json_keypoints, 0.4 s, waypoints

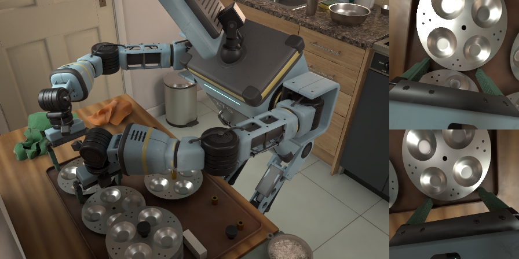R 633 -193 22, 0 25 -97, 100 -2 -1, 110. L 637 -23 19, -2 -26 -96, -100 2 1, 110. Base. Camera 911 746 796, -52 -62 -59, -77 64 0
{"right": {"points": [633.9, -223.4, 138.5, 568.4, -192.4, 22.9, 698.4, -194.5, 21.8]}, "left": {"points": [638.8, 9.0, 134.5, 572.1, -21.0, 19.3, 701.9, -24.1, 18.1]}, "base": [0.0, 0.0, 0.000]}

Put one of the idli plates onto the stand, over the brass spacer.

{"right": {"points": [633.8, -223.4, 135.5, 568.4, -192.4, 19.8, 698.4, -194.5, 18.8]}, "left": {"points": [638.9, 8.9, 133.8, 572.1, -21.0, 18.7, 701.9, -24.1, 17.4]}, "base": [0.0, 0.1, 0.000]}
